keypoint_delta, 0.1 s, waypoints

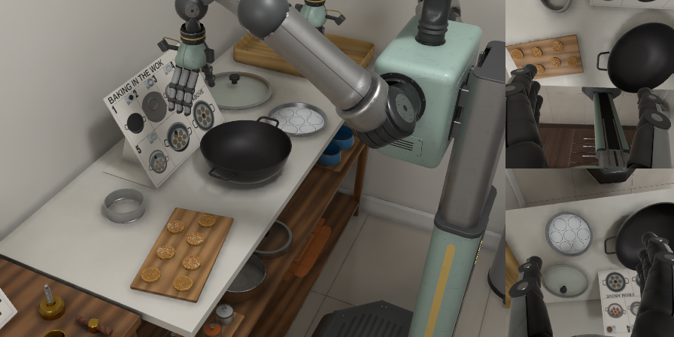R 182 828 1721, 0 100 0, -47 0 -88, 126, tips 0 -75 145, 23 74 147, 0 74 147, -23 74 147. L -133 796 1400, 0 100 0, 47 0 88, 126, tips 0 76 145, 23 -74 147, 0 -74 147, -23 -74 147. Base. Camera 1150, 1 59 81, 100 -1 0

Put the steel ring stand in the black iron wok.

R499500500500501500500501500 L500500501500500500500501500 B509481506
